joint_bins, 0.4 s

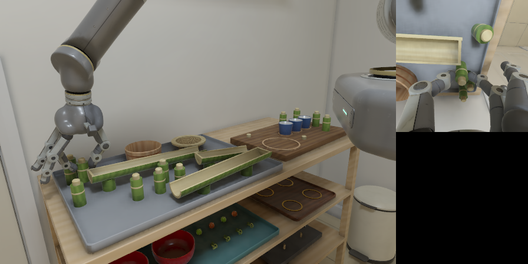R joints 8 57 13 78 -37 42 -48, 772 -9 78, 20 -7 -98, 56 82 6, 24, tips 0 -26 175, 30 94 176, 0 22 177, -30 105 172. Torso joints 845. Base. Camera 240 514 355, 33 -90 -29, -94 -33 -4

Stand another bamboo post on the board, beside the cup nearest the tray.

145 92 134 161 133 131 116 17 128 128 128 128 128 128 128 128 128 128 128 128 128 128 128 128
